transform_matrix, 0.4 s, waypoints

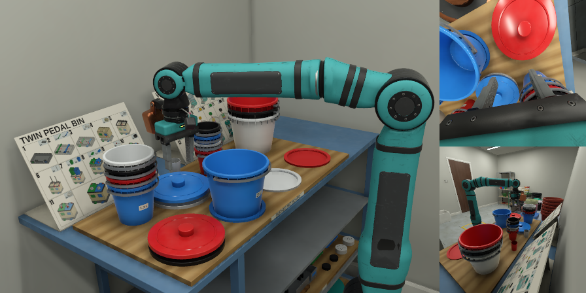R 551 181 217, 1 0 -100, 18 98 0, 62. Camera -248 1043 722, 56 -74 -37, -80 -59 -4
matrix: -0.983 0.181 0.007 0.551 0.181 0.983 -0.001 0.181 -0.007 0.000 -1.000 0.217; gripper: 0.062

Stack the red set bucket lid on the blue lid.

matrix: -0.990 0.141 0.002 0.489 0.141 0.990 0.001 0.243 -0.002 0.002 -1.000 0.160
